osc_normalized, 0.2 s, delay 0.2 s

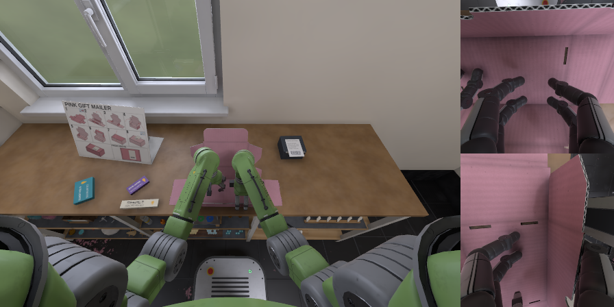R 402 -49 823, -20 0 -98, -98 1 20, 59, tips 19 -35 146, 18 40 147, -18 40 147, -18 -35 145. L 465 78 838, 7 -3 -100, 5 100 -2, 37, tips 18 25 147, 18 -29 149, -18 -25 147, -18 25 147. Base. Head 0 54. Camera 102 0 1609, 58 0 -81, 0 -100 0

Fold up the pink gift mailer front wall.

[-0.002, 0.000, 0.001, 0.000, 0.000, 0.000, -0.18, 0.000, -0.013, 0.002, 0.000, 0.000, 0.000, 0.000, 0.010, 0.000, 0.000, -0.012, 0.002, -0.074, 0.063, 0.100, 0.009, -0.001, -0.440, 0.46, 0.000, 0.000, 0.000, 0.000, 0.000, 0.000, 0.000, 0.000, 0.000, 0.000, 0.000, 0.000, 0.000, 0.000, 0.000, 0.000, 0.000]
